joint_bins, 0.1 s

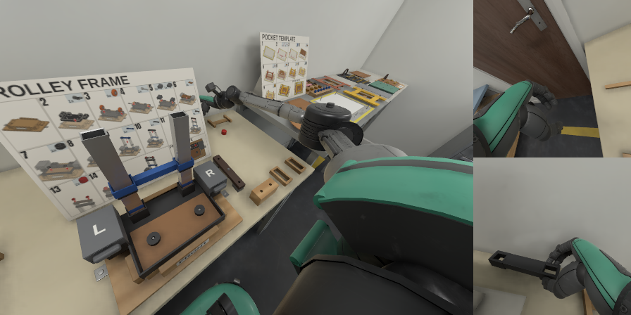R joints 90 57 -87 60 123 -30 -4, 721 -369 817, 20 50 -84, 98 -13 16, 24, tips 16 27 124, 23 66 125, 6 66 124, -10 43 56, -22 42 51. L joints -34 61 71 127 65 -86 33, 391 497 929, 0 0 -100, -90 -44 0, 31, tips 15 -24 125, 24 -70 125, 6 -70 125, -10 -40 66, -21 -39 60. Torso joints 158. Base. Head -42 34. Camera 169 -59 1200, 46 -55 -69, -65 -74 16

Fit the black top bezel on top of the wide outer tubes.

134 135 125 139 121 129 140 23 128 128 128 128 128 128 128 128 128 128 128 128 128 128 128 128 128 128 128 128 128 128 82 128 128 128 128 128 128 128 128 128 128 128 128 128 128 128 128 128 128 128 128 128
